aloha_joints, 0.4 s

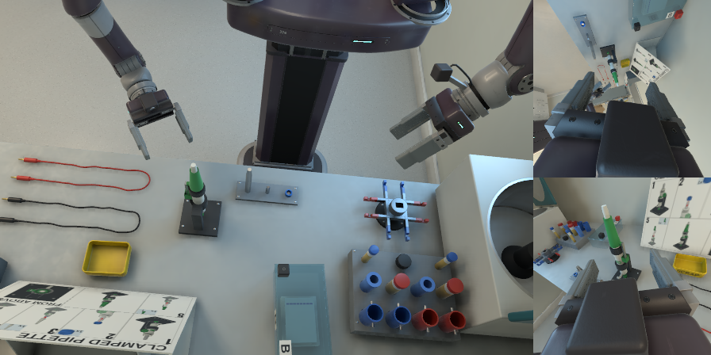R joints 74 84 12 100 -103 -73 -16, 316 -333 989, 82 52 -23, 54 -84 -1, 94. L joints 20 18 26 123 78 44 -18, 378 143 1165, 25 -63 -73, 91 -11 41, 94. Torso joints 921. Base. Camera 830 -137 1809, -48 4 -88, -6 99 8
[0.355, 0.317, 0.450, 2.149, 1.355, 0.771, -0.312, 1.00, 1.298, 1.459, 0.217, 1.750, -1.790, -1.267, -0.271, 1.00, 0.921, 0.000, 0.000, 0.000]

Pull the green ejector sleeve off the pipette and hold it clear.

[0.355, 0.317, 0.450, 2.149, 1.355, 0.771, -0.312, 1.00, 1.305, 1.487, 0.216, 1.725, -1.864, -1.311, -0.274, 1.00, 0.921, 0.000, 0.000, 0.000]
